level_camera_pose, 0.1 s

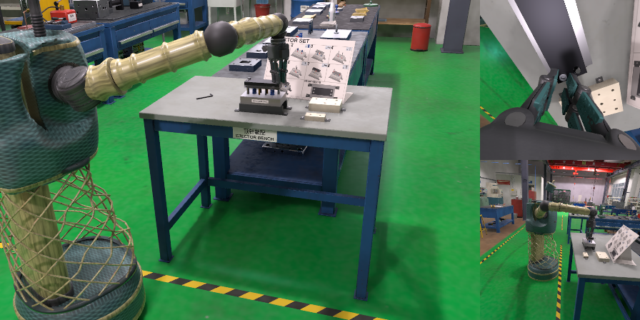R 155 549 1992, 3 100 -5, 86 0 51, 18. Base. Camera 706, -1 42 91, 100 3 0
R539637748503600495586500551018 B500500500

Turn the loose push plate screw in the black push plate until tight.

R537637747500600494599500510000
